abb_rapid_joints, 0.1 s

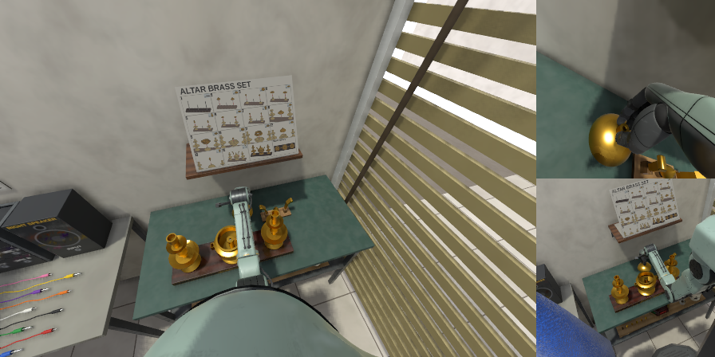R joints 1 19 84 -4 -65 7, 716 -3 107, 1 0 -100, 99 -13 1, 12, tips 20 37 148, 31 67 150, 8 69 150, -13 50 70. Torso joints 755. Base. Head -12 46. Camera 110 -17 936, 67 -15 -72, -21 -98 0
MoveAbsJ [0.8,19.0,83.7,-4.3,-65.5,6.9], vmax, fine, tool0;
g_MoveTo 11.8;
Set_thumb [19.7,37.3,148.3];
Set_index [31.1,67.5,150.1];
Set_middle [8.0,68.9,149.6];
Set_ring [-13.4,49.5,70.3];
Set_torso [755.5];
Set_base [0.0,0.0,0.0];
Set_head [-12.3,46.4];

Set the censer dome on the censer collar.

MoveAbsJ [0.9,17.5,94.2,-4.5,-75.0,7.1], vmax, fine, tool0;
g_MoveTo 0.0;
Set_thumb [21.7,59.1,141.3];
Set_index [28.7,54.8,145.2];
Set_middle [7.5,58.9,144.6];
Set_ring [-13.4,50.3,68.2];
Set_base [-0.2,0.0,0.0];
